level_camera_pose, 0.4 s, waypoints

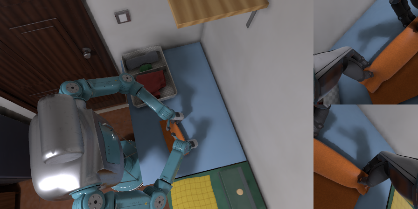R 108 1214 193, -19 98 -7, 93 20 31, 9, tips 15 25 125, 22 49 125, 2 49 126. L 36 1213 357, -20 98 -6, -93 -21 -31, 7, tips 16 -29 125, 23 -51 126, 5 -51 126. Base. Camera 2044, -7 93 37, 100 7 0
R527803298481598493593520531009t500500500i500500500m500500500 L509803339480598494407479469007t500500500i500500500m500500500 B500500500

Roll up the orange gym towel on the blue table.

R530801299507600503595492531000t503534488i497480491m503490494 L512801341507600503405507468000t501469488i495519491m500511494
